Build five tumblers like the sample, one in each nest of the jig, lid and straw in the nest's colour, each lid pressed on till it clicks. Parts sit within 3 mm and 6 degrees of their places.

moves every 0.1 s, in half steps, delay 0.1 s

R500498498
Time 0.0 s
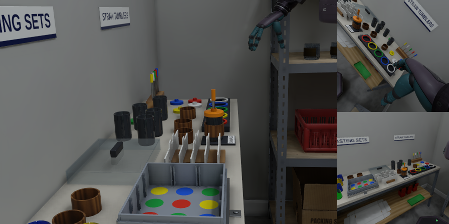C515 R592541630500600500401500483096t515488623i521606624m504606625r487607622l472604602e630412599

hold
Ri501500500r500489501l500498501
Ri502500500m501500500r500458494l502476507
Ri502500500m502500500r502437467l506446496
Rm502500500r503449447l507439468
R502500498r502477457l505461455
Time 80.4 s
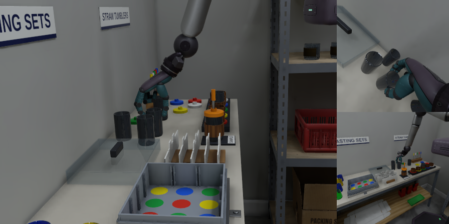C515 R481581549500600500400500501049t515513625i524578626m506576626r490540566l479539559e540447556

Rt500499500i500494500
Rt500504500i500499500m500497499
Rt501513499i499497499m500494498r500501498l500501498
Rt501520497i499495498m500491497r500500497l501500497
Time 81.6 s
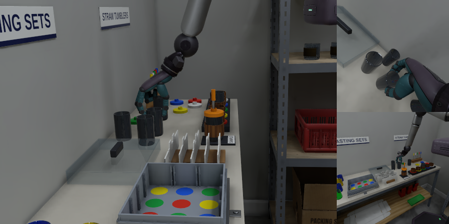C515 R482580549500600500400500500045t515514624i524575625m507574625r490540559l479540553e540446556

R594434521500486500500
R617440525498482501500r499501498l500501499
R628448526498480501500
R632454528500480500500
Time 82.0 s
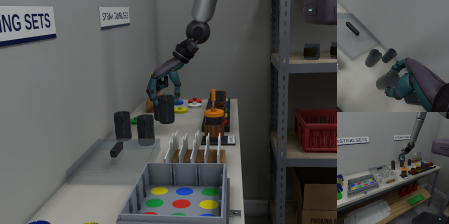C515 R494570552500600500400500494045t515514624i524575625m507574625r490541557l479541552e546435563

R634460527500480500500r500502499
R633464525499480498500
R627474524499482498500
R616486523497484499500
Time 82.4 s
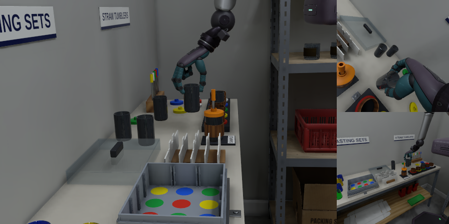C515 R515564556499600500402499483045t515514624i524575625m507574625r490543556l478541551e555426574

R591502518
R560516512500492500500
R532520506
hold
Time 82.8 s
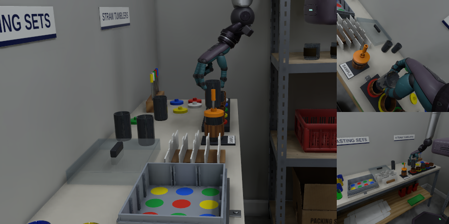C515 R530563559499600500403499476045t515514624i524575625m507574625r490543556l478541551e559425582

R507506501
R503500501499500498500
hold
hold
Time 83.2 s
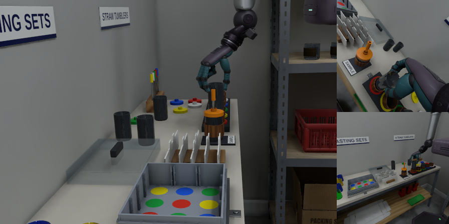C515 R532565559500600500403500474045t515514624i524575625m507574625r490543556l478541551e558427583

hold
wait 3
R502500499
hold
hold
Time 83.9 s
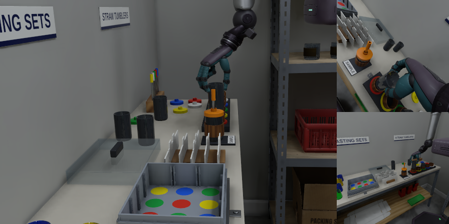C515 R532565559500600500403500475045t515514624i524575625m507574625r490543556l478541551e559427584

R502498499
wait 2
R500502500
R496508502
R496514502
R499518503
